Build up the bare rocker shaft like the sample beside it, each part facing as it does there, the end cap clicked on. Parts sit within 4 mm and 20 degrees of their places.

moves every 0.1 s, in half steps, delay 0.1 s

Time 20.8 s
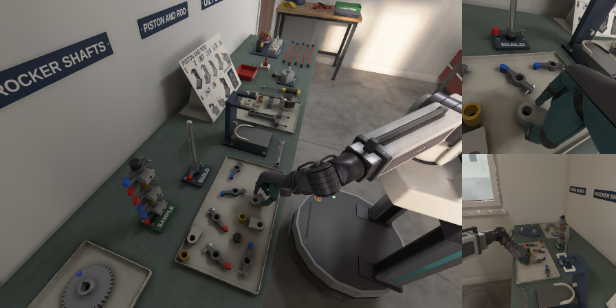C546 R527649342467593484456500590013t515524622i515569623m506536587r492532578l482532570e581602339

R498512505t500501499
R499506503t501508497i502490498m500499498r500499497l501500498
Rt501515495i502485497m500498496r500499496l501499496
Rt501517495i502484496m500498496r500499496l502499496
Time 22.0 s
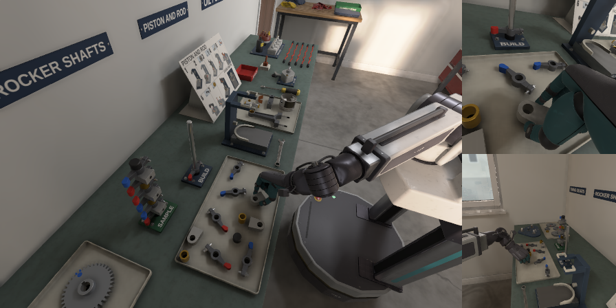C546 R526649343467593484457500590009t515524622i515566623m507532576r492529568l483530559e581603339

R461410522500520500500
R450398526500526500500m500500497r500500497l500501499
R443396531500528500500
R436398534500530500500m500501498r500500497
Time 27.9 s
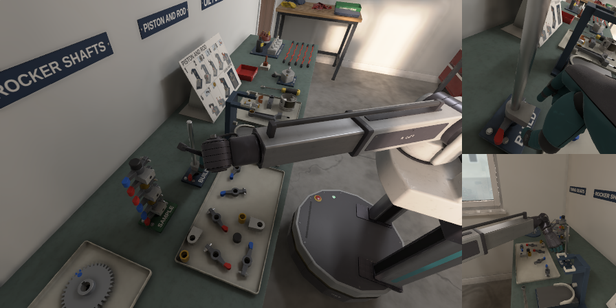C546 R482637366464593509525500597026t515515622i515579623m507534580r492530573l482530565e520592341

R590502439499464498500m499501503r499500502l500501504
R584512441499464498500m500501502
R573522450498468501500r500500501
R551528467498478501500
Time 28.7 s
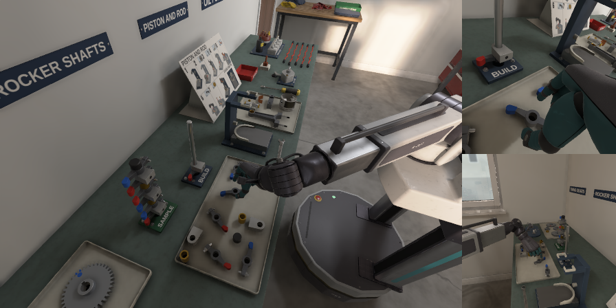C546 R508642347464593496488500599028t515515622i515580623m507536586r492531578l482532570e556597333

hold
R499514509t500503500i500496500
R499528513t500506500i500492500
R497532514t500509500i500489500
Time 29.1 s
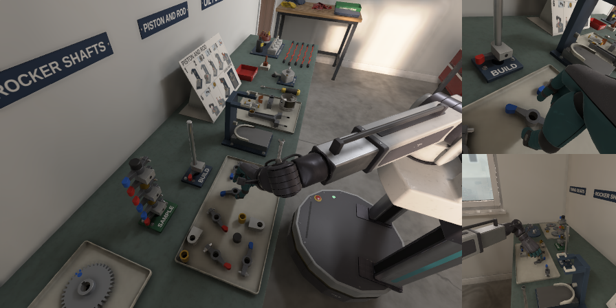C546 R508645348464593496488500599025t515516622i515578623m507536586r492531578l482532570e556598334

R499528513t500509500i500489500
R500524511i500491499
R498518507t500506500i500496500
R497512503t500503500i500502500
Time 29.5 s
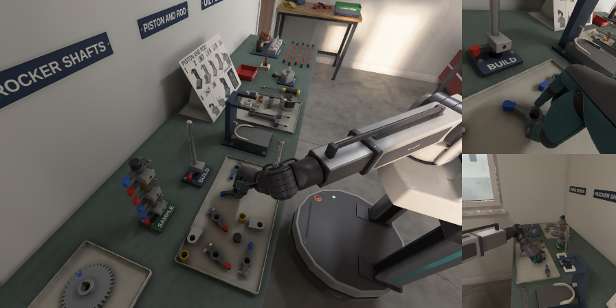C546 R508651350464593496488500599011t515525622i515566623m507536586r492531578l482532570e556603335

R499506503t500503499i500499500r500500499
Rt501506498i501492499m500499497r500499497l501500498
Rt501509497i502487498m500498496r500499496l501499496
Rm500498496r500499496l502499496
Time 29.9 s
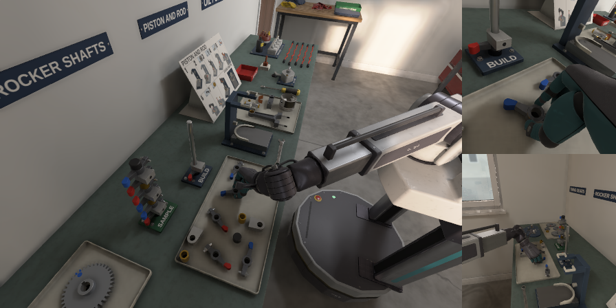C546 R508652350464593496488500599009t515527622i515565623m507536585r492531577l482532569e556605336

Rt501514496i502488497m500498496r500499496l502499496
Rm500498496r500499496l501499496
Rm500499496r500499496l501499496
R499496503500498500500m500499496r500499496l501499496
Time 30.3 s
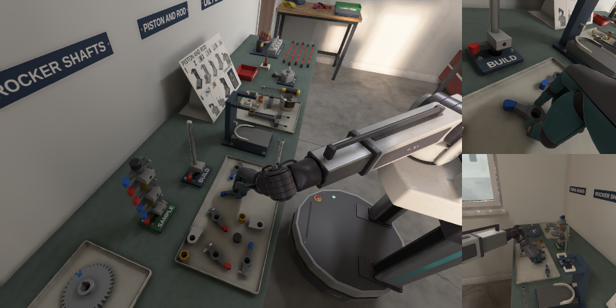C546 R508652350464593496488500599007t515527622i516564622m507533580r492529573l484530563e556605336

R497480503m500499496r500499496
R495458504500494500500m500499496r500499496l500500498
R488430509500486500500m500499496r500499496
R482408514500478500500
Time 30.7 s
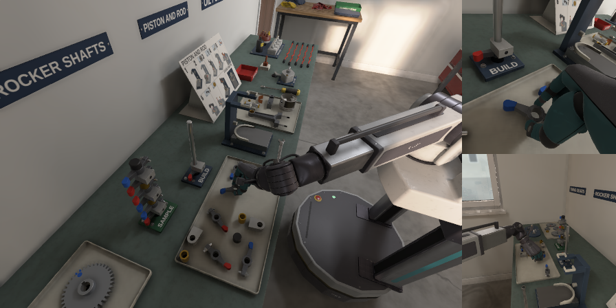C546 R507647350464593495485500599006t515527622i516565622m507532575r492528569l484529559e556601336

R476394516498470501500t502513497m500500497r500500496l500501499
R471388520498464501500
R468388521500460500500
R462390524501460502500m500501498r500501498l500501500
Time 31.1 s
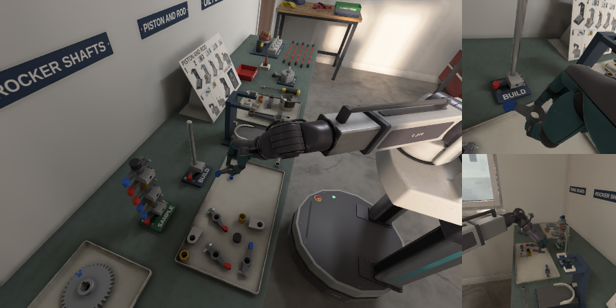C546 R502622354467593485461501592006t515527622i516565622m507532572r492528566l483530557e556582344

R456394526501460502500
R452398530499458503500
R445406535498454501500
R436414540500452500500
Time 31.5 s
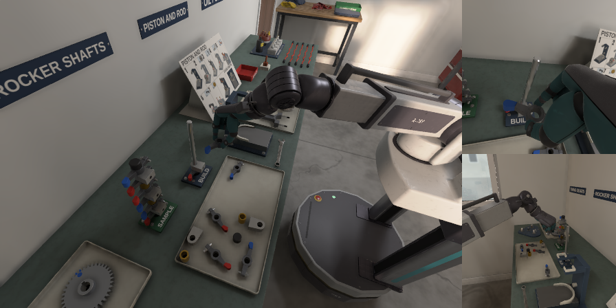C546 R492599359473593476434500575007t515527622i516565622m507533570r492529565l483531557e551562356

R427430544501452502500
R425450543499456503500
R434478539499466503500
R448502531498474501500
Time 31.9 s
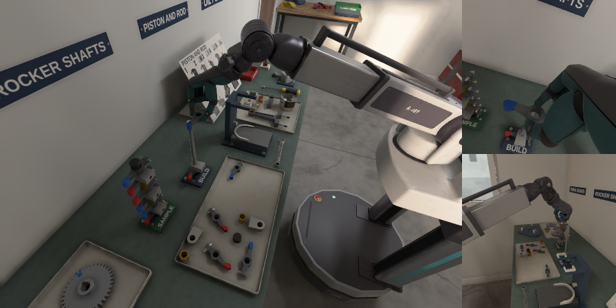C546 R477585368483593469412500548007t515527622i516565622m507533570r492529565l483531557e537549373

R467522520500484500500
R483530511500494500500
R494520507
hold
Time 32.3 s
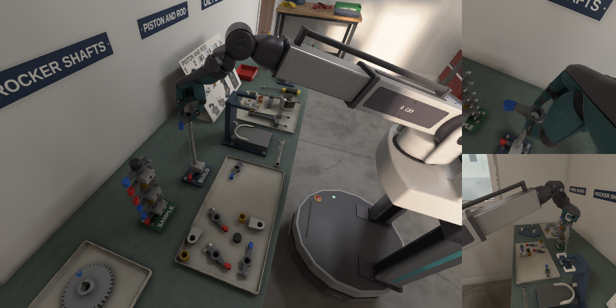C546 R471589371486593467408500539007t515527622i516565622m507533570r492529565l483531557e529551381

R501500502
hold
hold
R502500499
R504502499t503513496r499500498l501500500
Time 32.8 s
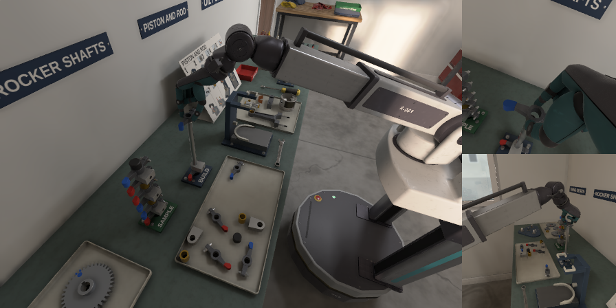C546 R471590371486593467408500539007t515527622i516565622m507533570r492529565l483531557e529552381

R502506499
R501508502
R501510502
R501510502
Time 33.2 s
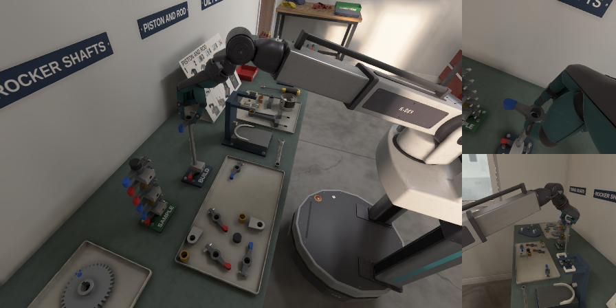C546 R471591371486593467408500539007t516527622i516565622m507533570r492529564l483531556e529553381

R501510502
R501508502
hold
hold
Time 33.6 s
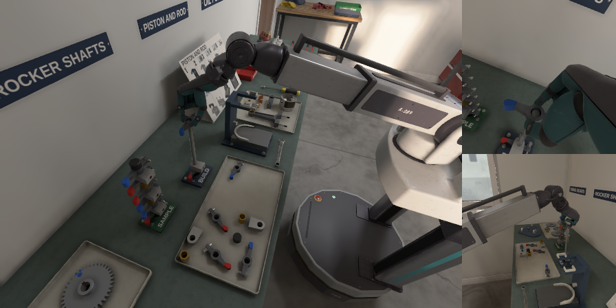C546 R471594371486593467408500539006t516528622i516565622m507533570r492529564l483531556e529555381

hold
hold
hold
hold
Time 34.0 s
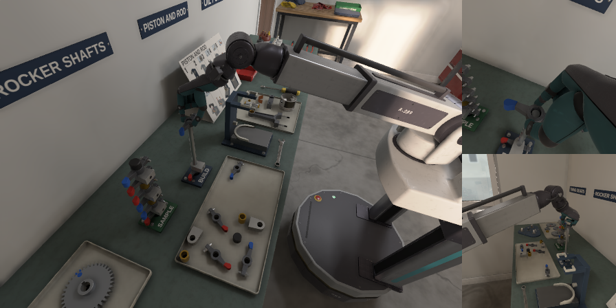C546 R471594370486593467408500539006t516528622i516565623m507533570r492529564l483531556e529555381

R501496502
hold
hold
hold
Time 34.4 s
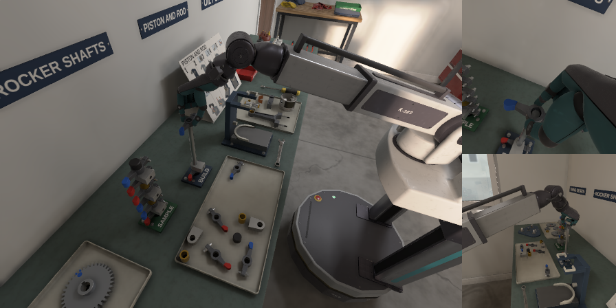C546 R471593370486593467408500539006t516528622i516565623m507533570r492529564l483531556e529555380

R501524502500498500500t501512496
R501554504
R501578504
R501596502498498501500
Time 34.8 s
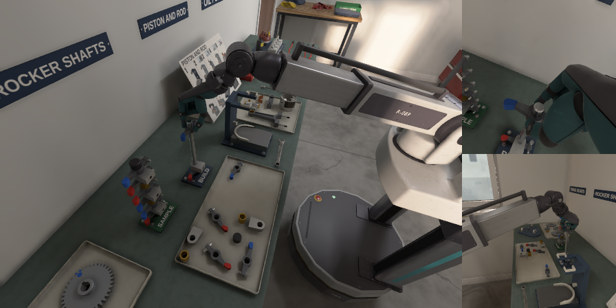C546 R471601371486593467408500538006t516528622i516566623m507533570r492529564l483531556e530560381

R501606502
R501606504500498500500
R501600502
R499586503500498500500
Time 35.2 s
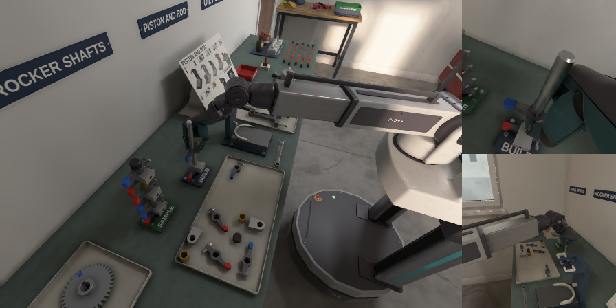C546 R471625371487593466407500537006t515528621i516566623m507533570r492529564l483531556e530579381

R501560502
R501536502
R501516502
R501504502
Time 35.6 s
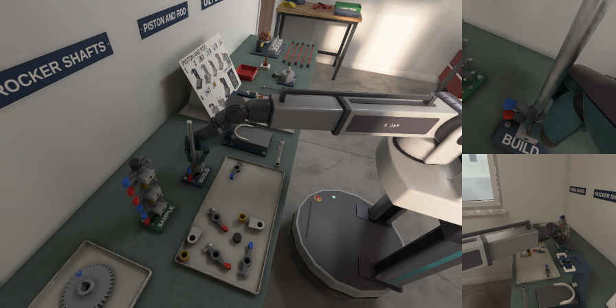C546 R471637371487593466407500536006t515528621i516566623m507533570r492529564l483531556e530592382

hold
hold
Rt501508498i501490498r500500499
R501500502t500503499i500497499l500500501
Rt500499500i500501500r499500500l499500500
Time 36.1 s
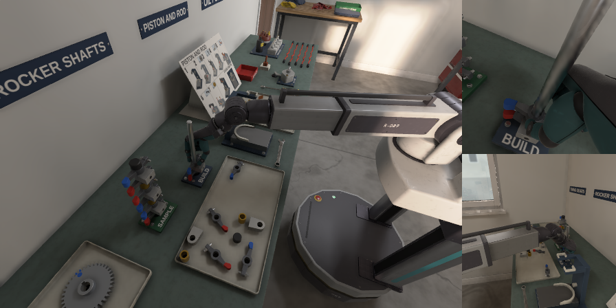C546 R471637371487593466407500536006t515528622i516566623m507533570r492529564l483531556e530593382

Rr499500500l501500500
R499498503t500499500r500500499l501500500
R499496503t500499500i500501500r501500500
R502488506t500497500i500503500
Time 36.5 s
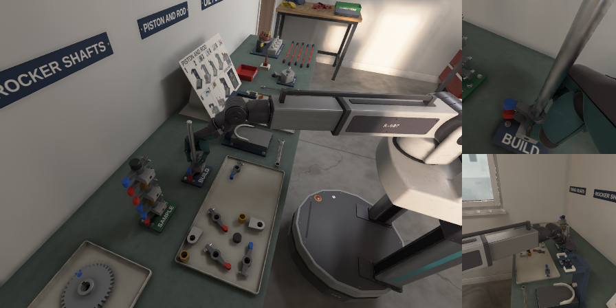C546 R471637371487593466407500536009t515526622i516568623m507533570r492529564l483531556e530593382

R507478508t500492500i500508500m500500504r500500503l500500502
R514476514500504500500i500508500m500501505l500500508
R520480518500508500500m500502511r499502509l500499508
R526484518500512500500i499503500m500502509l500501507
